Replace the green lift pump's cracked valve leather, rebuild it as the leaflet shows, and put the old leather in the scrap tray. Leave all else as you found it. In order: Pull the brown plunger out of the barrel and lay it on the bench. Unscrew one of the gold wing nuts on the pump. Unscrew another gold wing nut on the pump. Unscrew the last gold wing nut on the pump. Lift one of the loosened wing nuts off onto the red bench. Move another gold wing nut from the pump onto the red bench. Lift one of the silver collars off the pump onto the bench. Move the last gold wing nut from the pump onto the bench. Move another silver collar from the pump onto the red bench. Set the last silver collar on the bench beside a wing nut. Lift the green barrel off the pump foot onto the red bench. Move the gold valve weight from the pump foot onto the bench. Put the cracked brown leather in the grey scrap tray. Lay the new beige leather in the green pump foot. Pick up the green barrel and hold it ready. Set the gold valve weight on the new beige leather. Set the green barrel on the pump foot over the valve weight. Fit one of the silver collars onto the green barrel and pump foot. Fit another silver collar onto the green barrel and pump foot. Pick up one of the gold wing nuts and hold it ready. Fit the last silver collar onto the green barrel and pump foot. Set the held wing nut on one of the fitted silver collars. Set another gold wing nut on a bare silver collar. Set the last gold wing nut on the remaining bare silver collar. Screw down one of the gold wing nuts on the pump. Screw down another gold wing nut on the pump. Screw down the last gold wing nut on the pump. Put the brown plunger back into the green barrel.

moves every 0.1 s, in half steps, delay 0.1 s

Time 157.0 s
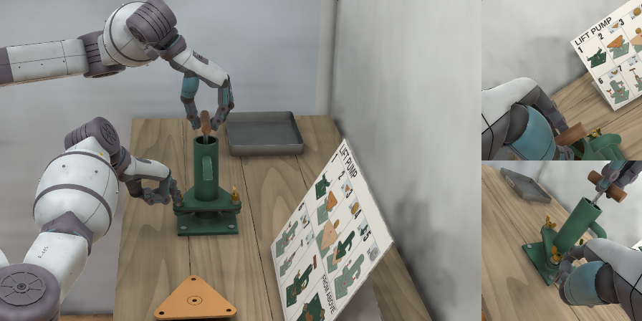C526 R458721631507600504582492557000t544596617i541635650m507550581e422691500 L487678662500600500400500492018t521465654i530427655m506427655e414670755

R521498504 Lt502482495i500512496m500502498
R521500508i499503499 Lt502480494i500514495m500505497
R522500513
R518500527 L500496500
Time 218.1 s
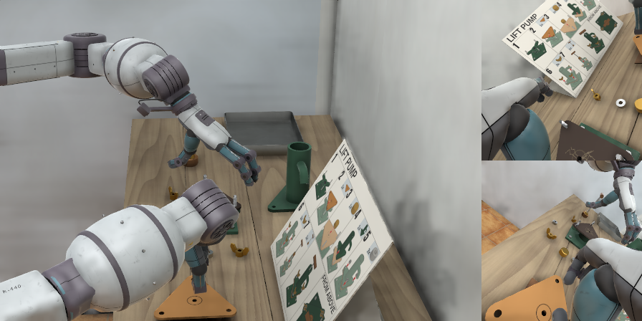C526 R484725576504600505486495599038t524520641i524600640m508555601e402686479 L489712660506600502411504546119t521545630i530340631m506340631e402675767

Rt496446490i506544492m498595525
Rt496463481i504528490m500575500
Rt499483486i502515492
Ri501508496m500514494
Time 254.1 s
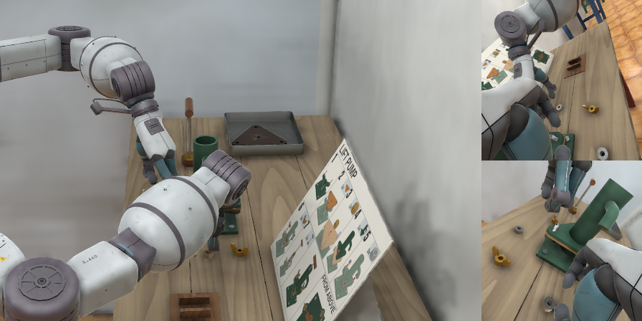C526 R490734625500600503496497600015t524533633i526583635m509554593e427694509 L459720654510600500451505587020t524471633i526416635m508445592e389676777

L482560496501528498500
L487544496501520498500t501494498i501507498m500500498
L492526498501512498500t501500500i500500501m500500501
Lt500499500i500498500m500500501
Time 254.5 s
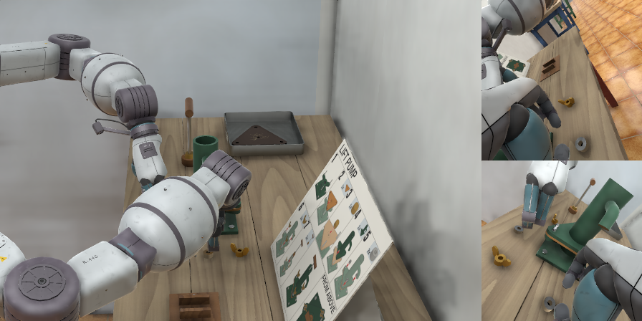C526 R490734625500600503496497600015t524533633i526583635m509554593e427694509 L456731653511599499467505594013t524466632i526420634m508445592e388680777

Li499496501
hold
L500500500
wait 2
R502502501
hold
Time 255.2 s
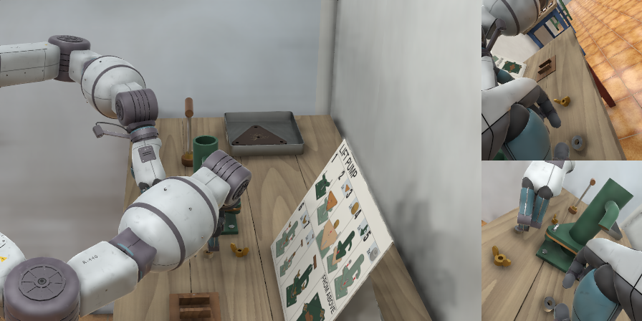C526 R491734625500600503496497600015t524533633i526583635m509554593e427694509 L456732653511599499468505595015t524466633i526417635m508445593e388680777

R502502501
hold
hold
R498506499 L496506498
R494512499501498498500 L495512497
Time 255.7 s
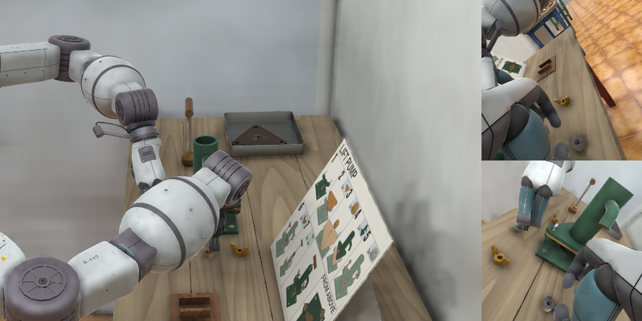C526 R491734625500600503496497600015t524533633i526583635m509554593e427694509 L455732653511599499468505595015t524466633i526417635m508445593e388680777

R492522498 L493524496
R492530498 L490530497502502501500
R494534499 L490536497
R496530500 L495532497
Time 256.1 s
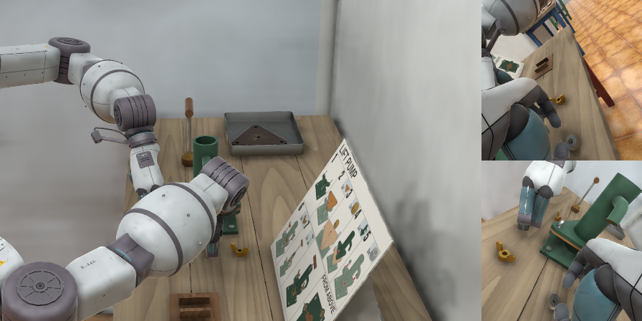C526 R489739624500600504495496600015t524533633i526583635m509554593e426697508 L454737653511599499469504595015t524466633i525417635m508445593e387683777

R497520501 L498524499e500504500
R500514500 L500514500
R500506500
hold
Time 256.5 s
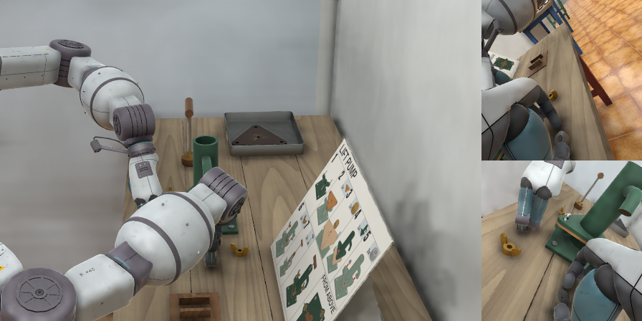C526 R489743624500600504495496600015t524533633i526583635m509554593e425699508 L454741652511599499469504595015t524466633i525417635m508445593e387684777

hold
hold
R499500502t500503500i500497500 L500502500t500497500i501503500
R498502504t500505500i500495500 L500504500t500495500i501505500
hold
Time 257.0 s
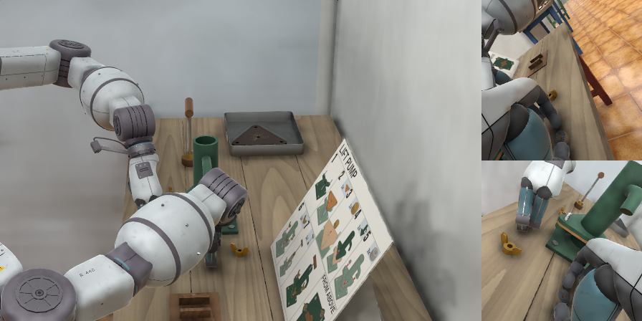C526 R489743625500600504495496600012t524535633i526581635m509554593e425699508 L454742652511599499469504595011t524464633i526419635m508445593e387684777

Ri501495500 Li500505500
Ri500495500 Li500505500
Ri500498500
Rt500498500m500500499 L501502503t500503500i500499500
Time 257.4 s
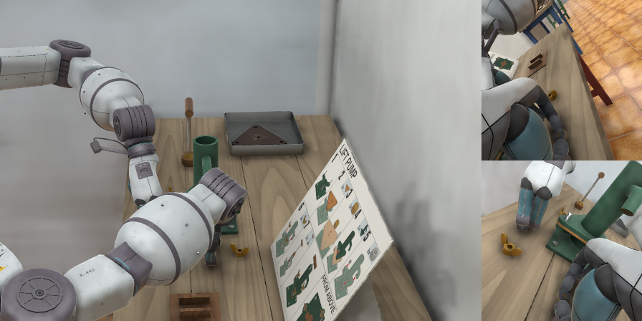C526 R489743625500600504495496600008t524538633i526576635m509554593e425699508 L453742652511599499469504595007t524462633i526424635m508445593e387684777

Rt500501499i500498499m500500496 Lt500500499i500501499m500500497
Lt500498499i500502499m500501496
Rt501504499i501496499m500500496 L500500500i500504499
Rm500500496 Lt500497499m500500496
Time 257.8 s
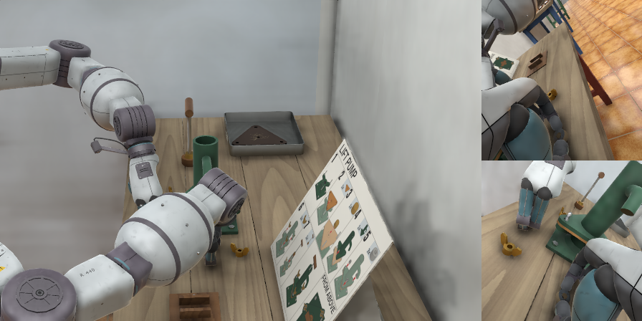C526 R489743625500600504495496600007t524538632i527576635m509554589e425699508 L454742653511599499469504595006t524462632i527424634m508446590e387684777

Rm500500496 Lm500500496
R500498500i500497499m500500496 Lt500497499i500503499m500500496
R500494500t500504499m500500496 L500494500m500500496
R502484501i500496499m500500496 L503484499m500500496
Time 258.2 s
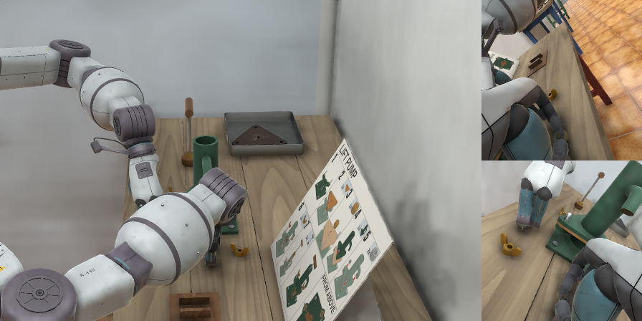C526 R489743625500600504495496600007t524538633i527575635m509554584e425699508 L454741653511599499469504595006t524462632i527425635m509446585e387684777

R508470502 L507466499t501497499m500500496
R516458504t501504499m500501497e515476510 L516452499
R530446506e522470518 L532436498m500499498
R546436511e531468531 L546426496
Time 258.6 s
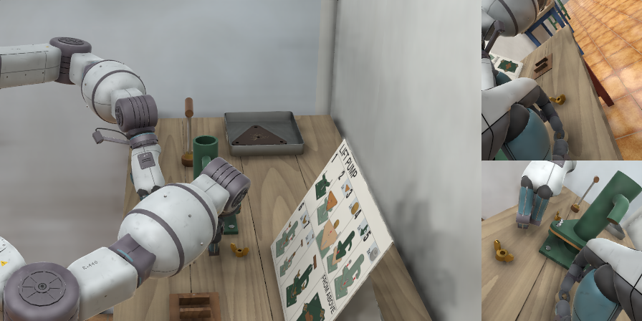C526 R492735626500600504495496600007t524538633i527575635m509555580e428694510 L457732652511599499469504595006t524462632i527425635m509446581e389680776

R552438526e538470545 L558426495
R550444543e541472556 L564434496500498500500
R535454564e541476565 L557454497
R523464580500502500500e540480569 L544476497
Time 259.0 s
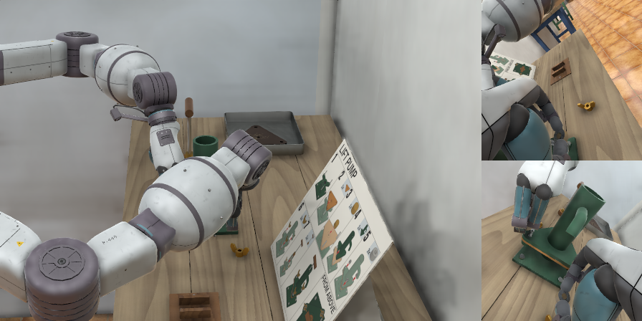C526 R502723634500600504495496600007t524538633i527575635m509555580e436689521 L469719652511599499468504595006t524462632i527425635m509445580e397675772

R511474590e536484571 L526494497
R505482589e531488569 L512504499
R501490574e522492555
R500500554
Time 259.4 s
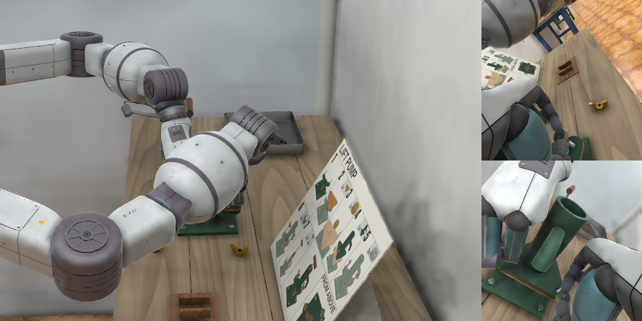C526 R503719652499600503495497600007t524538633i527575635m509555580e442686535 L473718651511599499468504595006t524462632i527425635m509445580e399675770

R502506528500500500500
R501508512
hold
hold
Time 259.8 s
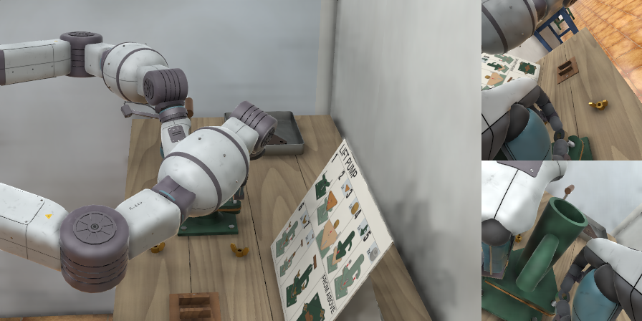C526 R503720655499600503495497600007t524538633i527575635m509555580e443686539 L473718651511599499468504595006t524462632i527425635m509445580e399675770

R498500499 L500500500
hold
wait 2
R500502500 L499502502
R502502501
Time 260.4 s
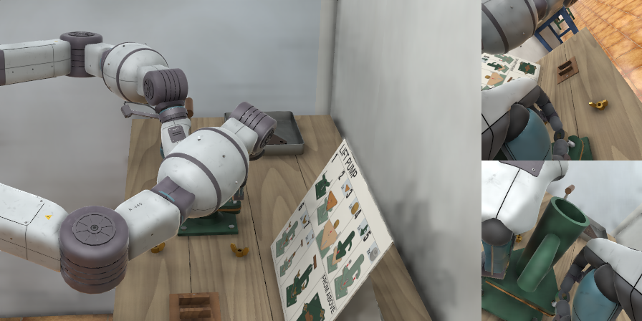C526 R503720655499600503495497600007t524538633i527575635m509555580e443687538 L473718651511599499468504595006t524462632i527425635m509445580e399675770

R501506503 L499506502
R501508503 L499508502
R499514502 L501512503
R500514500 L501514503
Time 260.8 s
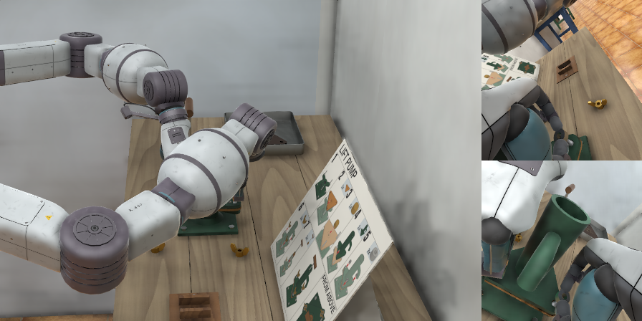C526 R504721656499600503495497600007t524538633i527575635m509555580e443688539 L472720652511599499468504595006t524462632i527425635m509445580e398676770

R500516500 L500516500
R500516500 L500516500
R500516500 L500514500
R500512500 L500514500
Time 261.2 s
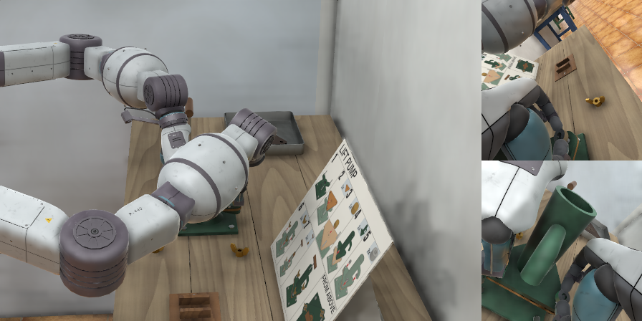C526 R503725656499600503495497600007t524538633i527575635m509555580e443689539 L473723652511599499468504595006t525462632i527425635m509445580e398677770

R500508500 L500510500
R500506500 L500506500
hold
L500502500
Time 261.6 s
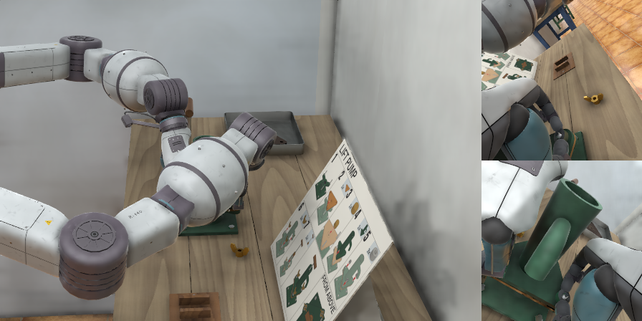C526 R503726656499600503495497600007t524538633i527575635m509555580e443690539 L473725652511599499468504595006t525462632i527425635m509445580e398678770

hold
hold
R500500500t501503499i500497499 L500498500
Rt500501500i500499500 Lt500499500i500501500
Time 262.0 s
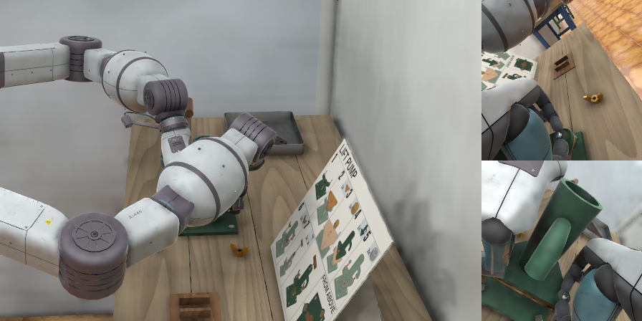C526 R503726656499600503495497600007t524538633i527575635m509555580e443690539 L473725652511599499468504595006t525462632i527425635m509445580e398678770

R500498500t500499500i500501500 L500498500t500501500i500499500
L500498500
R500490500t500499500i500501500 L500490500t500501500i500499500
R501482498t500499500i500501500 L500482500t500501500i500499500
